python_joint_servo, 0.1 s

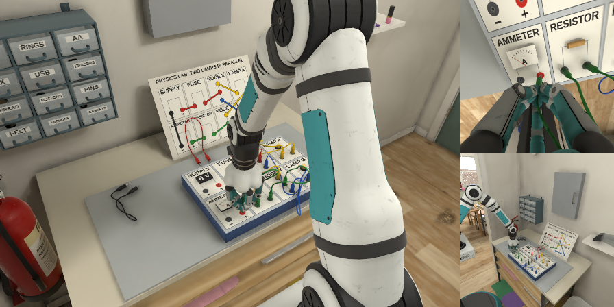R joints 15 29 120 0 31 142, 493 -113 106, 0 0 -100, -92 -40 0, 3, tips 0 -7 146, 7 -1 145, 5 9 147, -6 9 147, -9 -1 146. Torso joints 729. Base. Camera -35 255 811, 66 -41 -63, -52 -85 1
arm.servo_j([0.258, 0.510, 2.091, -0.001, 0.541, 2.474])
arm.gripper.move(0.003)
arm.move_thumb(0.000, -0.007, 0.146)
arm.move_index(0.007, -0.001, 0.145)
arm.move_middle(0.005, 0.009, 0.147)
arm.move_ring(-0.006, 0.009, 0.147)
arm.move_little(-0.009, -0.001, 0.146)
torso.move(0.729)
base.move(0.000, 0.000, 0.000)

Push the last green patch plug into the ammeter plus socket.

arm.servo_j([0.268, 0.531, 2.066, -0.002, 0.545, 2.464])
arm.gripper.move(0.000)
arm.move_thumb(0.000, -0.004, 0.144)
arm.move_index(0.002, 0.000, 0.143)
arm.move_middle(0.001, 0.000, 0.142)
arm.move_ring(0.004, -0.002, 0.138)
arm.move_little(0.009, -0.002, 0.135)
